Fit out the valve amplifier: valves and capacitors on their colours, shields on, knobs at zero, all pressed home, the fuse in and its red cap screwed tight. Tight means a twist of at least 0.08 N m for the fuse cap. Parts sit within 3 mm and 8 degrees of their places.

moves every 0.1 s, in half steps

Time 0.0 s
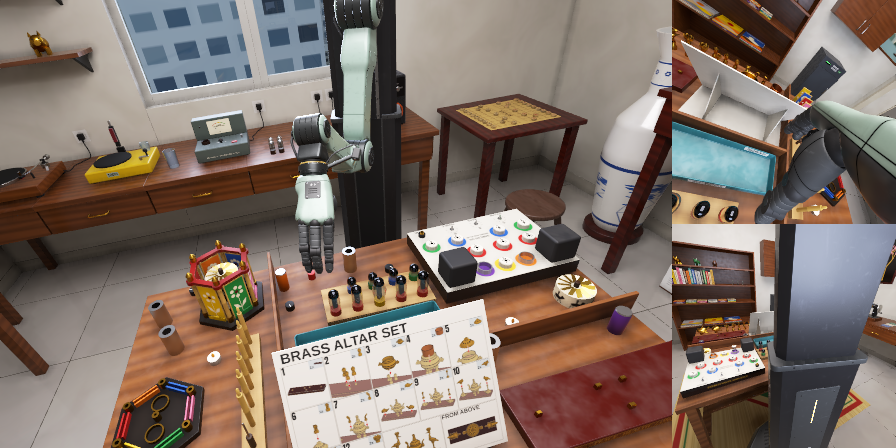C534 R483632414500600500494500400115t519487648i527625649m505626650r484626645e504623510

R501504497
hold
Ri501500500m501500500r500488501
Ri502500500m502500500r500451492
Ri503500500m502500500r502429465
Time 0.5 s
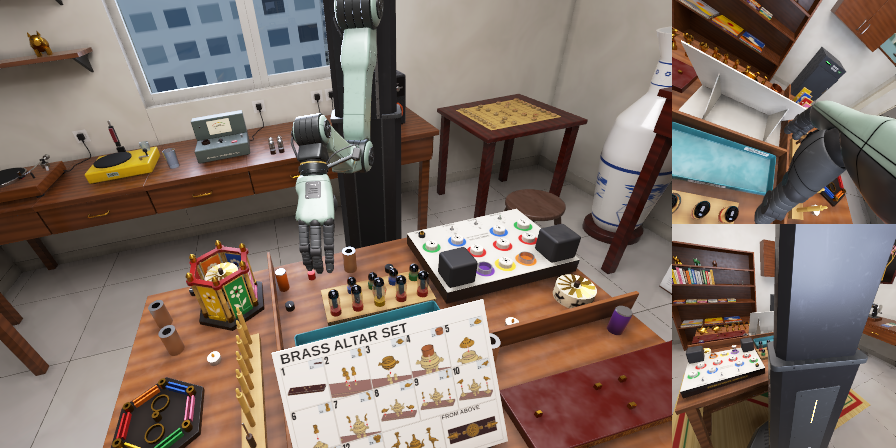C534 R483632414500600500494500400115t519487648i528625649m506626650r484609646e504623510

Rm502500500r503438437
Rr503470443
hold
Rr500500491
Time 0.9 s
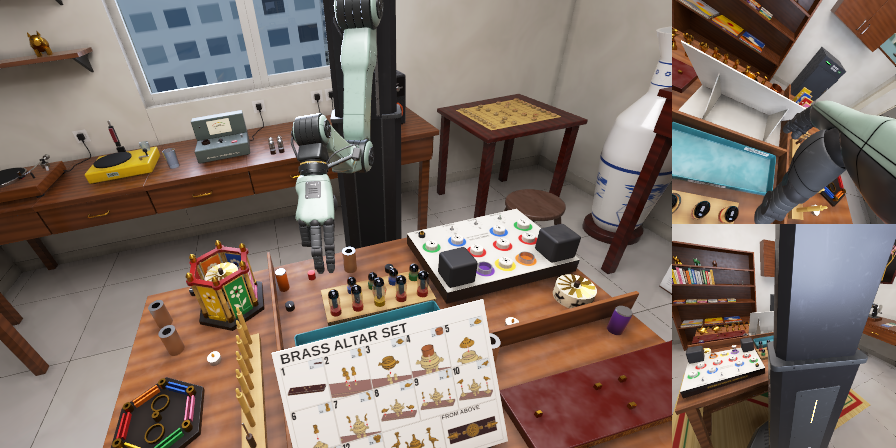C534 R483632414500600500494500400115t519487647i530625649m508626650r486548582e504623510

Ri500499500r500500498
R497504499500504500500t500504501i500494501m500496500
R493506504500508500500t500507501i500491501m500493500
R486510512500516500500t500510501i500489500m500490500
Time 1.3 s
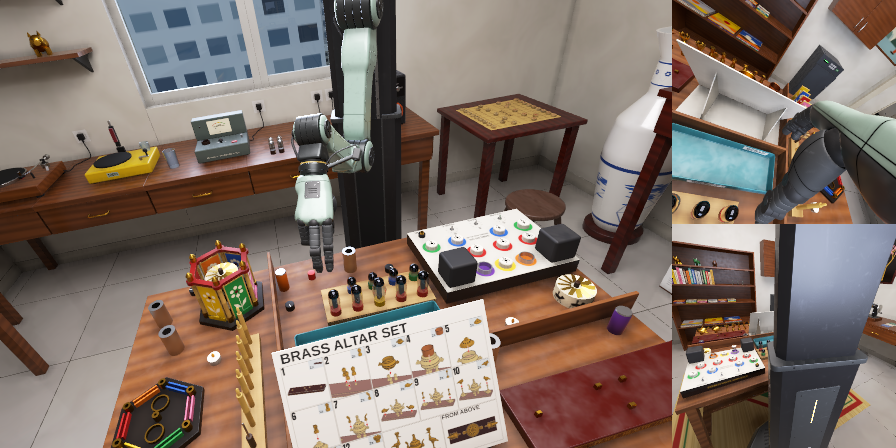C534 R482632415500600500491500400111t520491648i530619650m508622650r486548580e504623511

R479514520499526503500t500510500i500489500m500489500
R477516526499534503500t500511500i500489500m500489500
R476516527499536503500t500511500i501490500m500489500
R473518526499536503500t500511500i501489500m500489500
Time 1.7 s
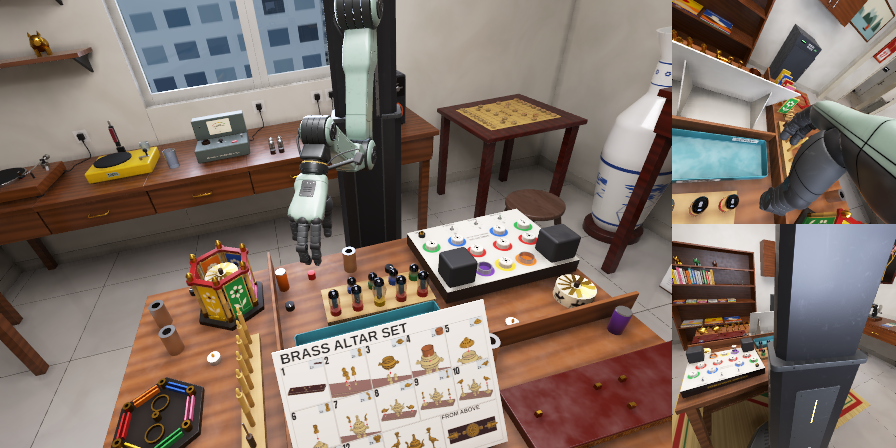C534 R477635420499600499468498405084t520504649i530605650m508609650r486548580e507625517

R473518526499536503500t500511500i500489500m500489500
R473518526499536503500t500511500i500489500m500489500
R473518526499536503500t500510500i500495500m500489500
R474518527497536504500t500509500i500495500m500495500
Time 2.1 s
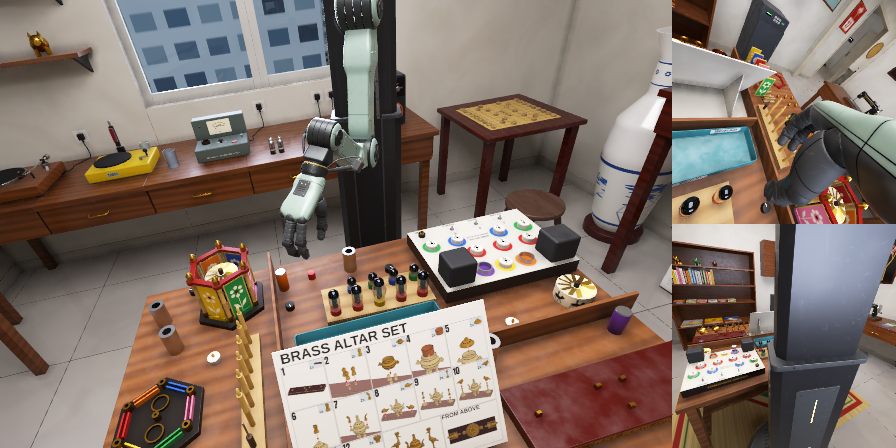C534 R471638427497600498442497418058t520517649i531593650m508595650r486548580e509626523

R476518527497536504500t500502500i500497500m500495500
R476518527498536501500t500502500i500497500m500497500
R473518526498536501500t500502500i500498500
R471518527499536503500t501514498i499493499m500493498r500501497
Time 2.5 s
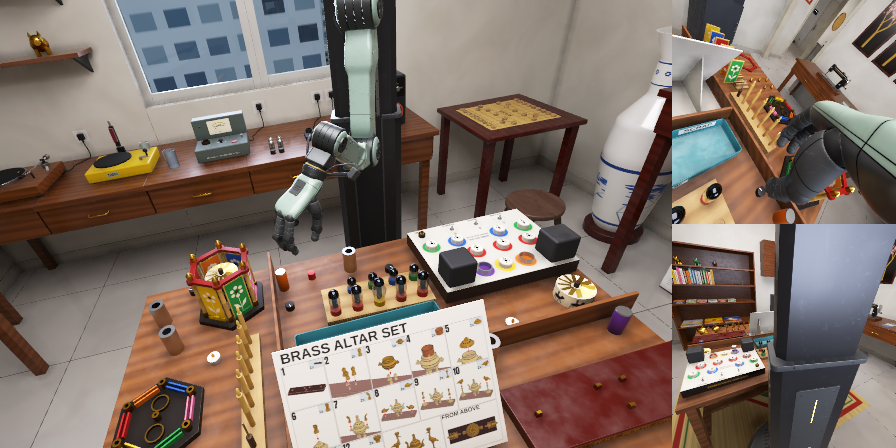C534 R465641433495600497422494438050t520521649i531590650m508590650r486548580e511627528

R473518526499536503500t500502500i500499500m500499500r501500500
R475518525496536502500i500501500
R474518527496536502500r500500501
R474518527498536501500
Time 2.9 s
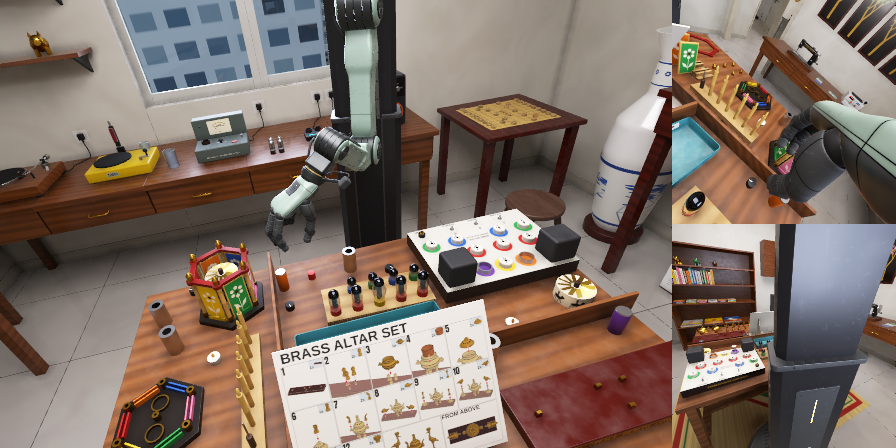C534 R459645440493600496408492462046t520524649i531589650m508589650r487548580e512627530

R473518526498536501500
R473516526496536502500
R474516527496536502500
R474518527496536502500
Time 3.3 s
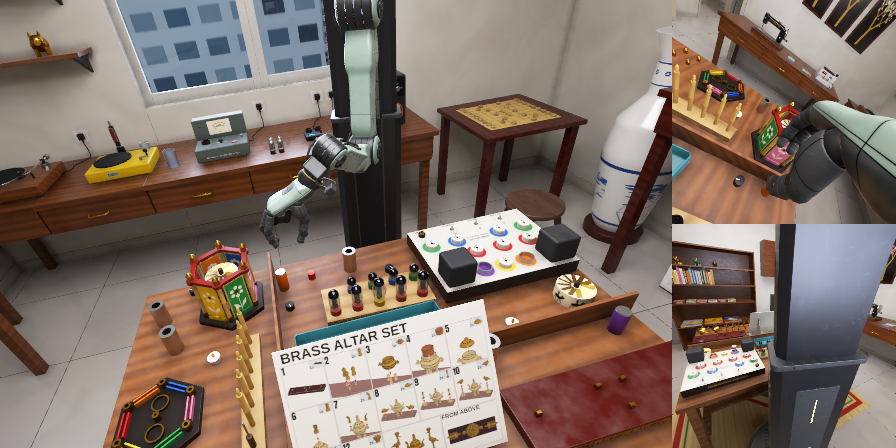C534 R453648446491599495401491490047t520523649i531589650m508589650r487549579e512627530

R473518526496536502500
R475518525498534501500
R475516525498534501500
R473516526496536500500
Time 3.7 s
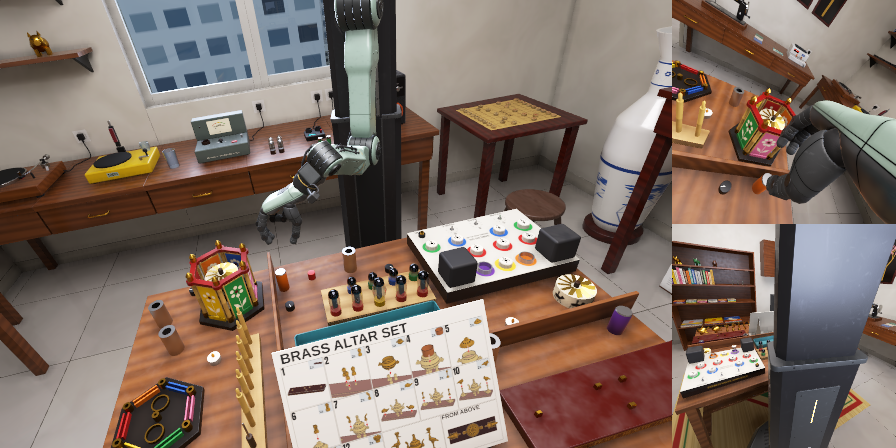C534 R447651453489599495402490517047t520523649i531589650m508589650r487549579e511627529

R473516526496536500500
R474518527496536502500
R474518527496536500500
R475520525496534500500
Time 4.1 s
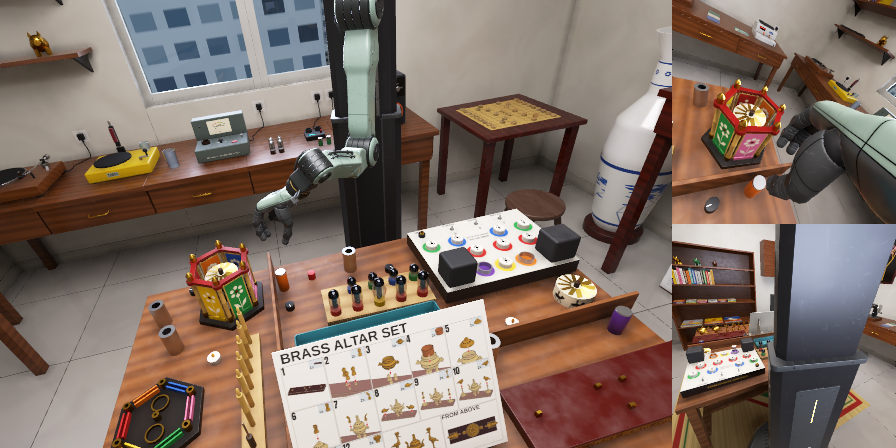C534 R441654459488599493411492545047t520523649i531589650m508589650r487549579e509626527

R475522522496532500500
R482524517498524501500
R490522507498514501500
R496514502
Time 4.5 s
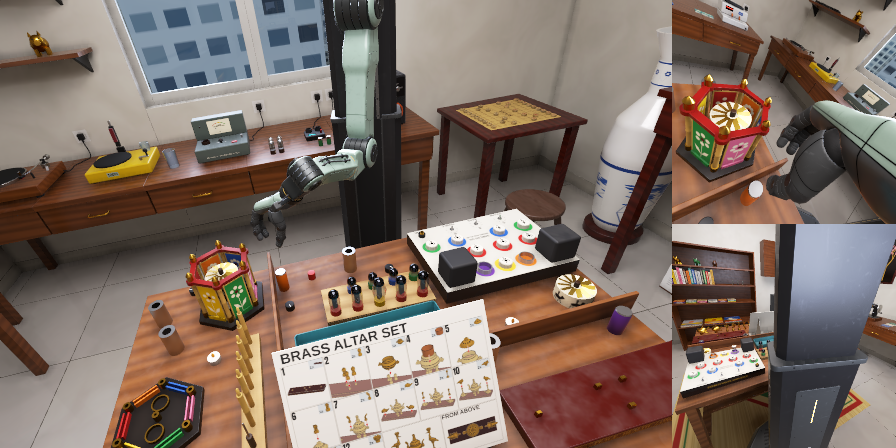C534 R436659463486599493421493560047t520523649i531589650m508589650r487549579e508626525

R498508501
hold
hold
hold
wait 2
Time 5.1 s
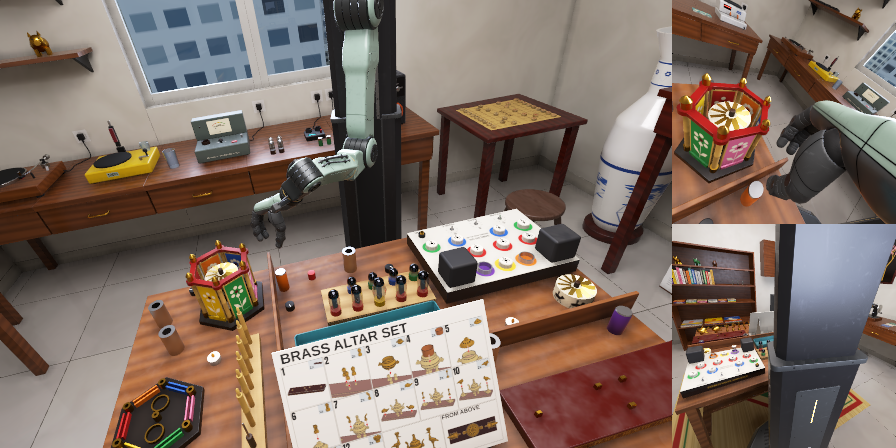C534 R436659464486599493421493561047t520523649i531589650m508589650r487549579e508626525

R502504495
hold
R500504496
hold
R499504498
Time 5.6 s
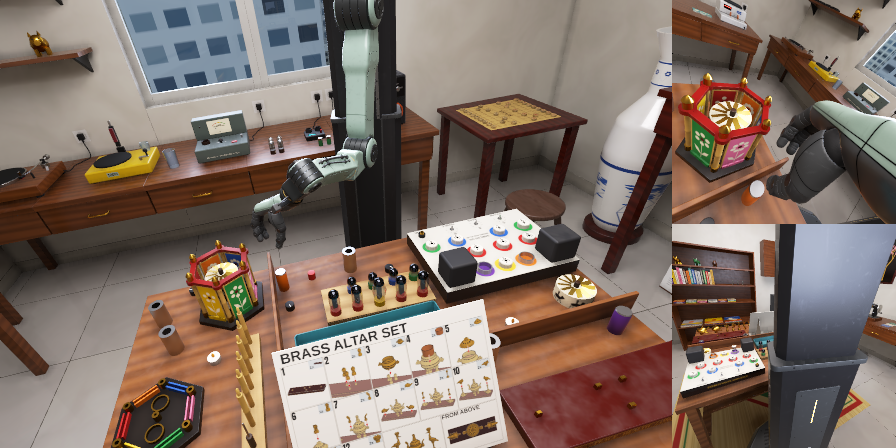C534 R436659463486599493421493561047t520523649i531589650m508589650r487549579e508626525

R499506498t500502500i500498500m500499500
R501518497t500505500m500498500
R503534496t500502500
R504560498
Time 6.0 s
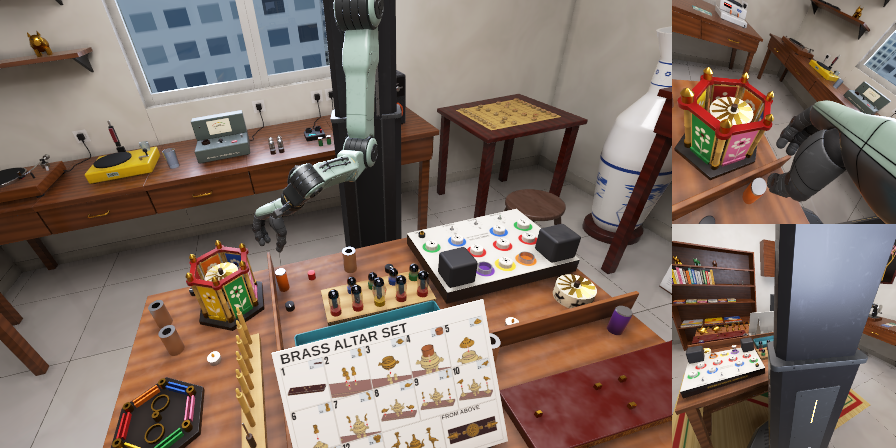C534 R437665463486599493421493561042t520526649i531587650m508587650r487549579e508626526

R503578496
R503586496
R502580499
R502560499
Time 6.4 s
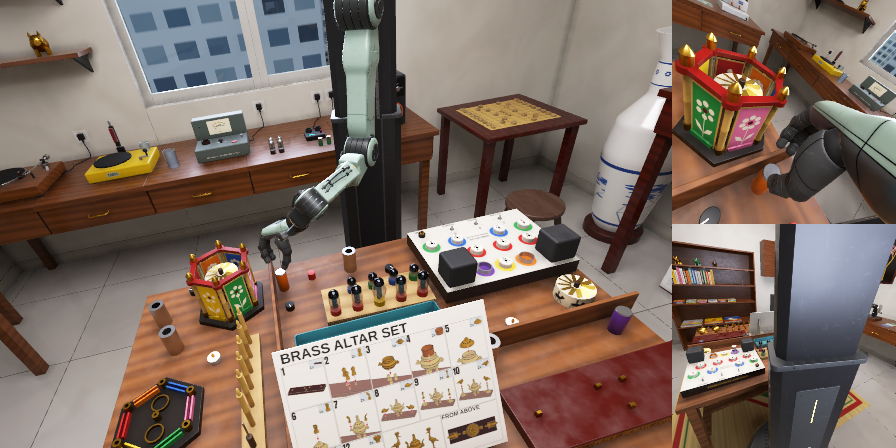C534 R437682463486599493421493561043t520526649i531587650m508587650r487549579e509627527

R501538497
R501518497
hold
hold
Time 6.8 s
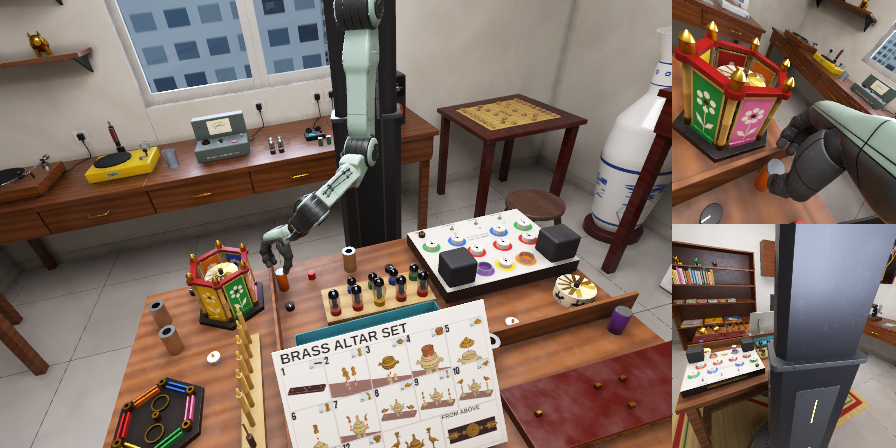C534 R437685463486599493421493561043t520526649i531587650m508587650r487549579e509627527

R500512500t500501500
R502524499i500499500
R501536497500502500500
R499542498
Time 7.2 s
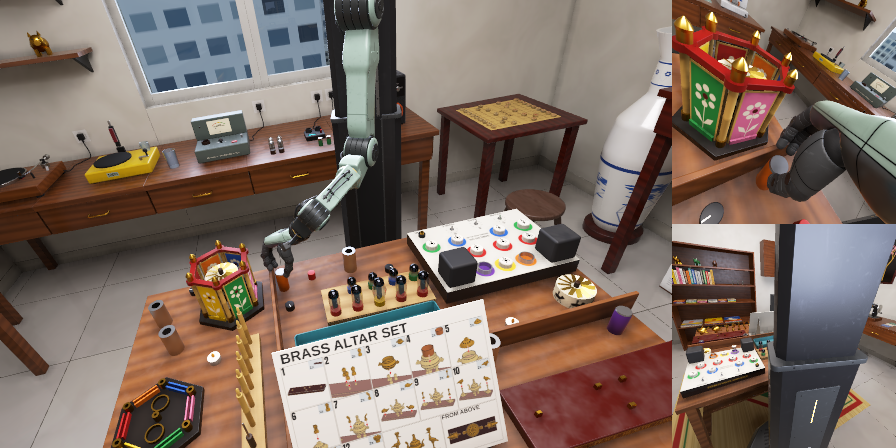C534 R437689463485599493422492562041t520526649i530586649m508587650r487549579e509626527

R502544499
R504550498
R503552496
Ri501501502
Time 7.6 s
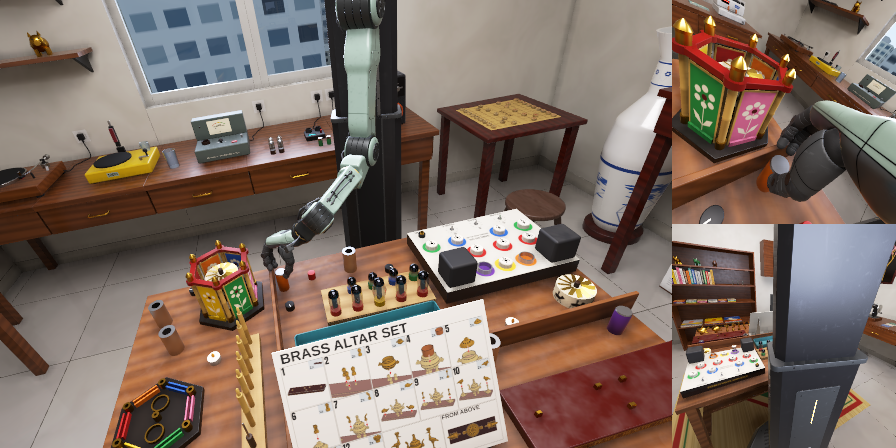C534 R437689463480598494422488562041t520526649i530586648m508587650r487549579e509626526

Ri501501503
R501548497500498487500i501502503
Ri501502504
hold
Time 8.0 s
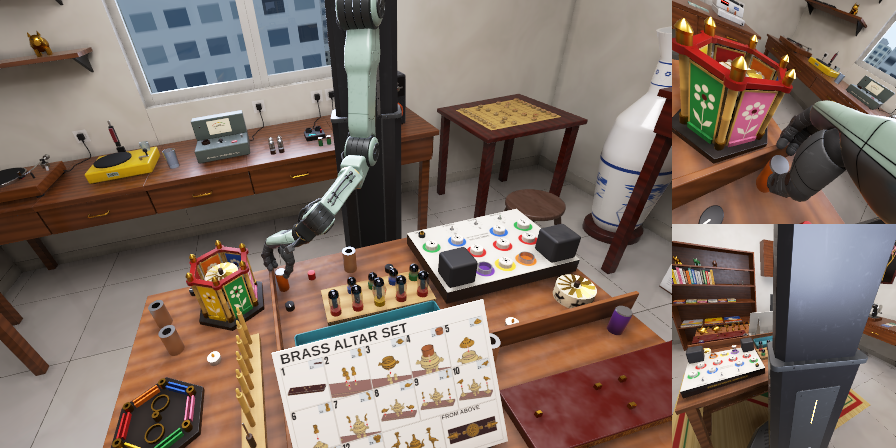C534 R437689463480598494422488562041t520526649i530585649m508587650r487549579e509626526

Rt500501500i501504503
Rt500504500i500500501m500496500
R500552500t500505500i500496500m500495500
Rt500505500
Rt500505500i500497501m500495500
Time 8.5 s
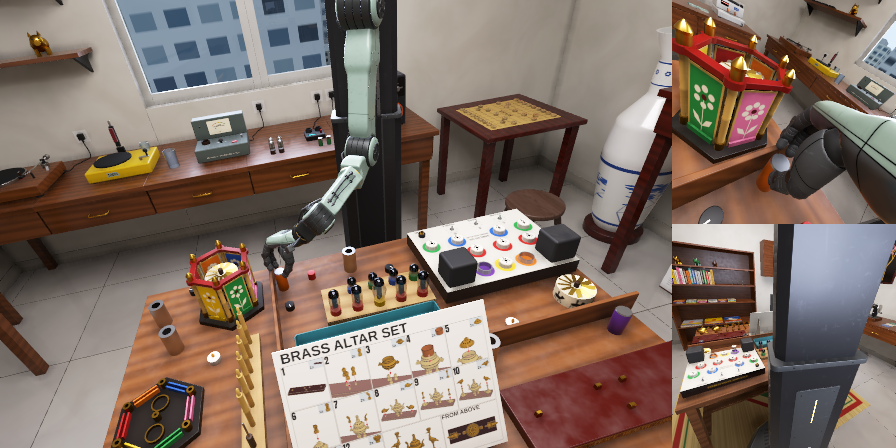C534 R437689463479598494422487562034t520530649i531584649m508582650r487549579e509626526

Rt500504500i500498501m500495500
Rt500504500m500495500
Rt499499500m501500500
Rt500508498i500499501m500496499
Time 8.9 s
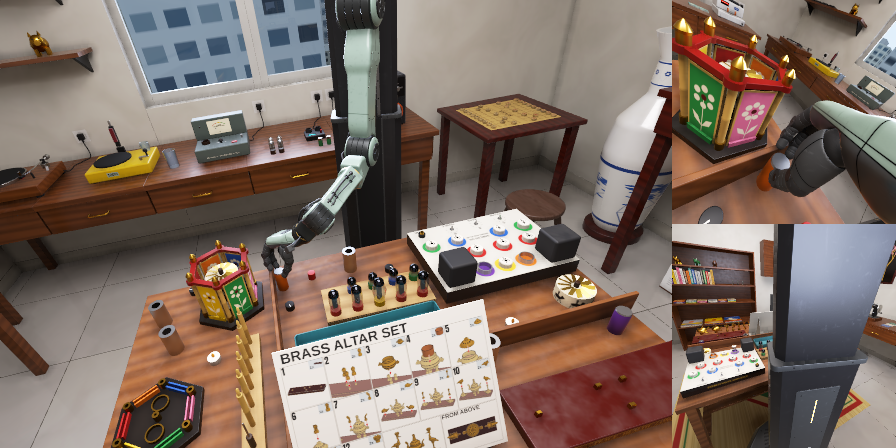C534 R437689463480598494422488562031t520532649i531584649m508579650r487549579e509626526

Rt501521494i499493500m500490496r500500497
Rt503532489i499488498m499485494
R504538498t503531488i499487498m499484493r500500496
R504522498m499482493r500500497
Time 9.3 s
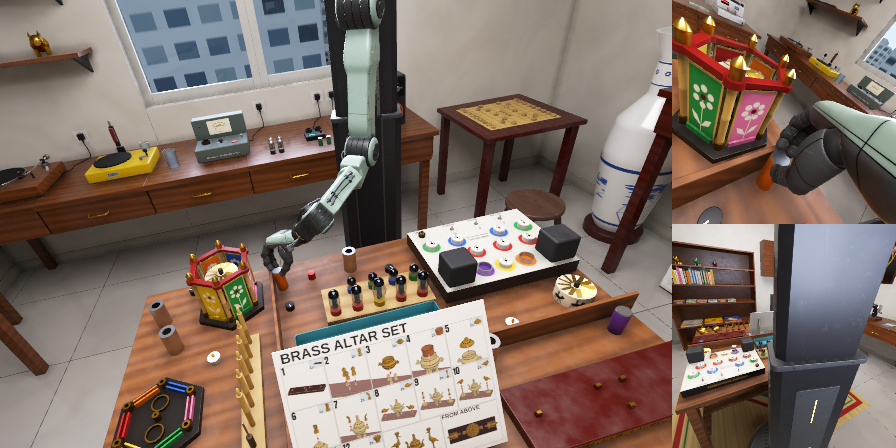C534 R437689464480598494422488562024t522540647i531584648m508582650r487549576e509626526

R503488496i498487498r500500497
R503448496t501524491r500500497
R498408496t499517494i499495499r500501497
R500396500t498510497i500499500m501482493r500501497
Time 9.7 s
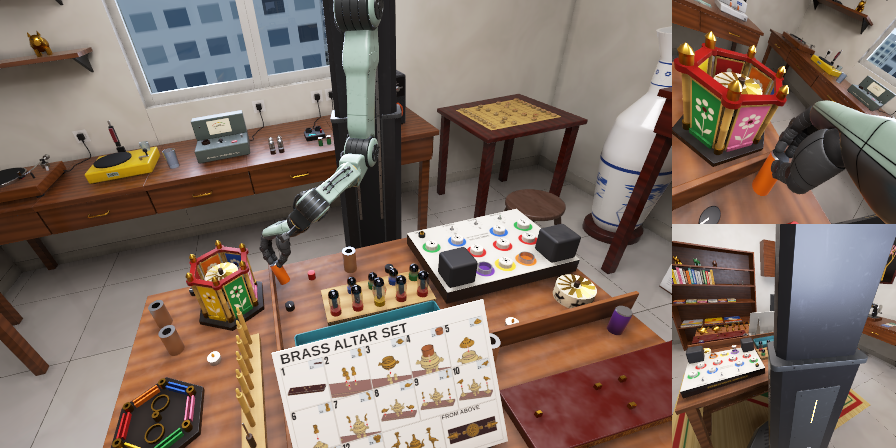C534 R437678463485599493421492561016t524545646i530577648m507583652r487549572e509627527

R500396500t497505499i500502501m501484494r500501497
R501398497t496501500i500505501m501487495r500501498
R501402493502498499500t496498501i500508502m500490496r500500501
R504406491502496499500i500505501m500493497r500499503
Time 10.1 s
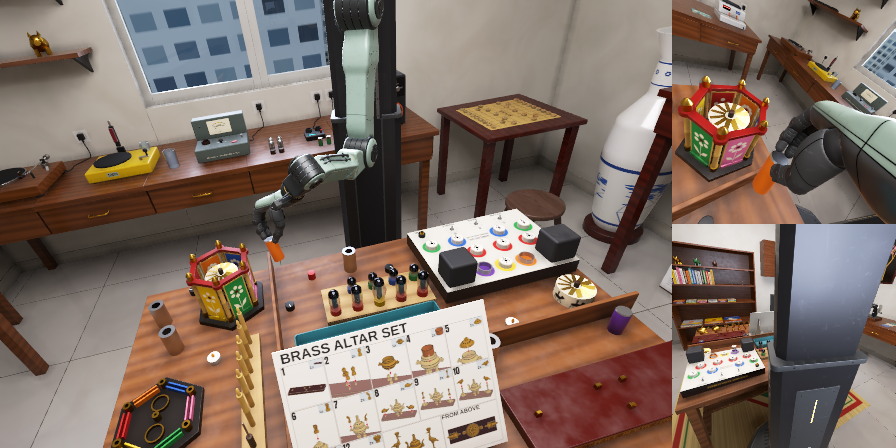C534 R438654463486599493421493561023t521539648i530581649m508581651r487550570e508626524

R517430484502490499500t499503499r500499504
R533458473503480501500m500495498r500499504
R547482464504472500500
R556500457504466500500
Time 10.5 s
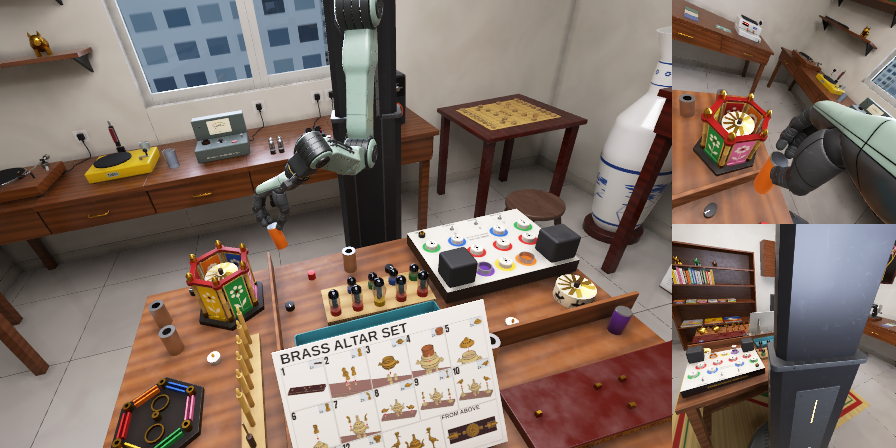C534 R444642458487599493413492548026t520537648i530583649m508580651r487549575e508626522

R562506456502464499500t501505499
R567506455502464499500
R570506456502462499500
R574506456502462499500
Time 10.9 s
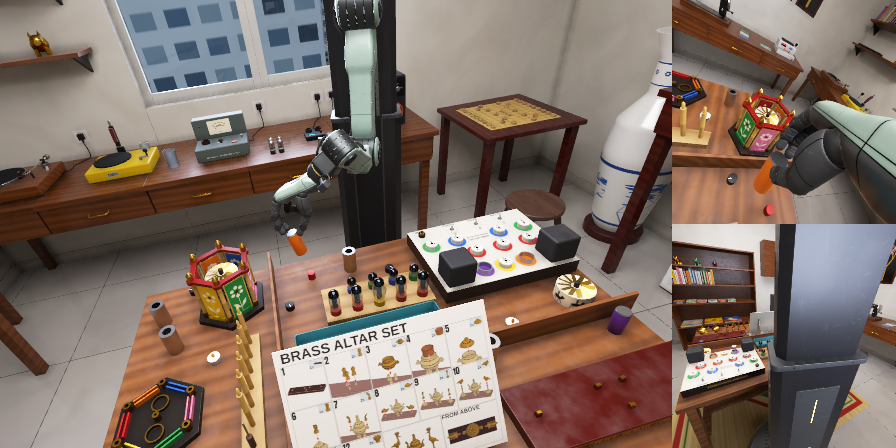C534 R457643450489599492404491525026t521537648i530583649m508580651r487549575e512626525

R578506459501464497500
R583508460501464497500
R587508463501462497500
R590506464501462497500t501505499m499496499
